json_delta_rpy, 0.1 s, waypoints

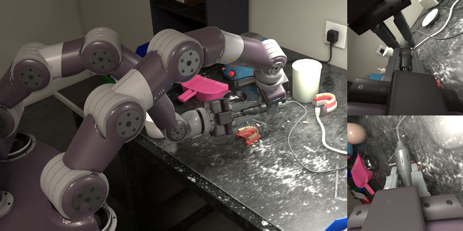R 659 -152 129, 37 30 -88, -34 -83 -43, 26. L 613 -131 124, 94 -34 -6, -20 -40 -89, 23. Camera -198 -897 835, 49 68 -54, 77 -63 -9

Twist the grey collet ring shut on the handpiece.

{"right": {"position": {"x": 0.0, "y": -1.0, "z": 0.4}, "rotation": {"roll": -0.2, "pitch": -0.2, "yaw": 0.4}, "grip": 0.00}, "left": {"position": {"x": -1.0, "y": 0.2, "z": 0.2}, "rotation": {"roll": 9.5, "pitch": -3.5, "yaw": -0.8}, "grip": 0.00}}
